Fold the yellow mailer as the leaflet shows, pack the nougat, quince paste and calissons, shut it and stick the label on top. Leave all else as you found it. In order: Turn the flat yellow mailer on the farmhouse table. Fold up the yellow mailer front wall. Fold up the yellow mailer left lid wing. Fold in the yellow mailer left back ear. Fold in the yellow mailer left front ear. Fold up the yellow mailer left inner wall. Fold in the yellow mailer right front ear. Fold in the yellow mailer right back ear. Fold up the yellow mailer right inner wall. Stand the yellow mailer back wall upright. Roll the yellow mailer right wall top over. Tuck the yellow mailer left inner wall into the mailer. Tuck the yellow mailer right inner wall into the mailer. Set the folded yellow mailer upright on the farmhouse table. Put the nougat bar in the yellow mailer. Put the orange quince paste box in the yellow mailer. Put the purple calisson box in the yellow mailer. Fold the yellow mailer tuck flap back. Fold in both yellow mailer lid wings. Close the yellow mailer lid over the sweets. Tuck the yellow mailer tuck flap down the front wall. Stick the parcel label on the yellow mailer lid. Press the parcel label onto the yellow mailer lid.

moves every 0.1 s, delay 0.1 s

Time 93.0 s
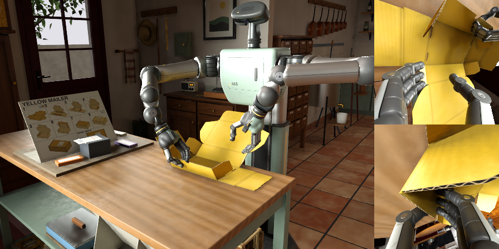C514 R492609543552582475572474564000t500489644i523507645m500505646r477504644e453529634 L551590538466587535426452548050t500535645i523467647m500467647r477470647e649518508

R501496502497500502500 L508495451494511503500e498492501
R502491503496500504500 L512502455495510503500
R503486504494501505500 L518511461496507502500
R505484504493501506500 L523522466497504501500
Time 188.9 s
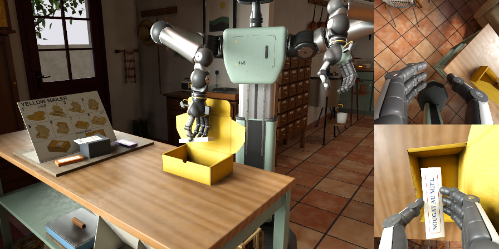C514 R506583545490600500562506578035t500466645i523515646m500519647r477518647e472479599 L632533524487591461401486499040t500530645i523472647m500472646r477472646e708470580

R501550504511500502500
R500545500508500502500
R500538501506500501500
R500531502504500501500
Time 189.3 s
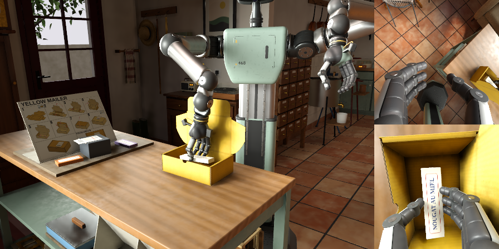C514 R506604546488598516562495578035t500466645i523515646m500519647r477518647e482493590 L632534523487591461401486499040t500530645i523472647m500472646r477472646e707470580

R499524502
R499517502
R499509501
hold
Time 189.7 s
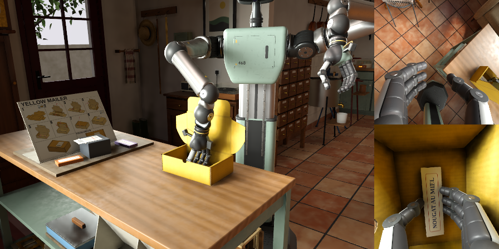C514 R506614547487597518562493578034t500466645i523515646m500518646r477518647e487501587 L632533524487591461401486499040t500530645i523472647m500472646r477472646e708470580

hold
hold
R499500501500500500500
hold
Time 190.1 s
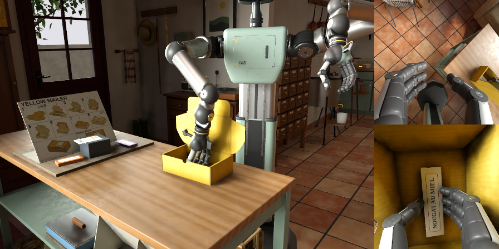C514 R506614547487597519563493578034t500466645i523515646m500518646r477518647e488501587 L632533524487591461401486499040t500530645i523472647m500472646r477472646e707470580

hold
hold
R499499501500500500500
hold
hold
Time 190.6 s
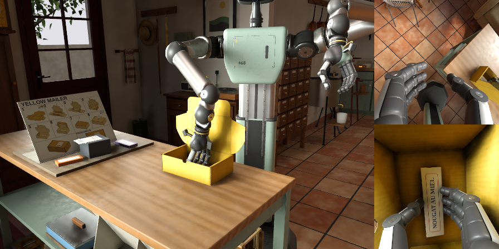C514 R506614547487597519563493578034t500466645i523515646m500518646r477518647e488501587 L632533524487591461401486499040t500530645i523472647m500472646r477472646e707470580

hold
Rt500515497m500489496r500490497
Rt500507499i500499500m500495499r500495499
Rt500499500i500501500m500500501r500500501
Rm500501500r500501500
Rt500499500
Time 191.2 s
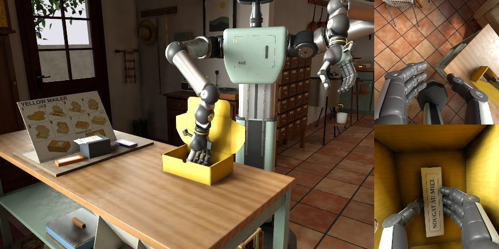C514 R506614546487597520563493578037t500465645i523515646m500519647r477519648e488501587 L632533524487591461401486499040t500530645i523472647m500472646r477472646e708470580

R500500502i500502500m500501499r500501499
Rt500499500i500502500m500502500r500502500
Rt500495500i500506500m500506500r500506500
Rt500492499i500512500m500511500r500510499
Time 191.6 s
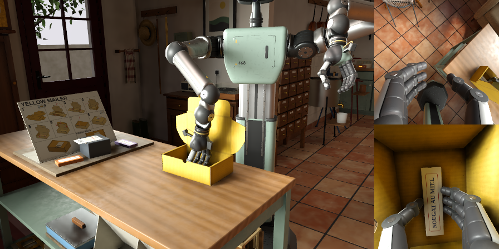C514 R506614547487597519563493578039t500464645i523517646m500521646r477520647e488501587 L632533524487591461401486499040t500530645i523472647m500472646r477472646e708470580

Rt500493499i500514500m500512500r500512499
R499499501t500497500i500512500
Rt500501500r500506500
Rt500503500
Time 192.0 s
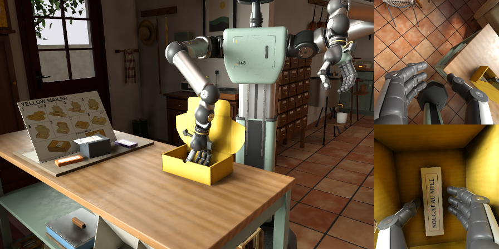C514 R506614547487597519563493578057t500457644i523531646m500532646r477532646e488501587 L632533524487591461401486499040t500530645i523472647m500472646r477472646e708470580

Rt500503500
Rt500503500
Rt500503500
Rt500504500
Rt500504500
hold
R499492502499500499500
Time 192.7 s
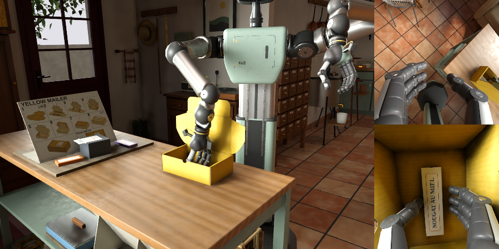C514 R506614547487597519563493578053t500463645i523533646m500533646r477533646e488501587 L632533524487591461401486499040t500530645i523472647m500472646r477472646e708470580

R499481502498500499500
R499473502497500499500
R500471502495500499500
R500470502494500499500
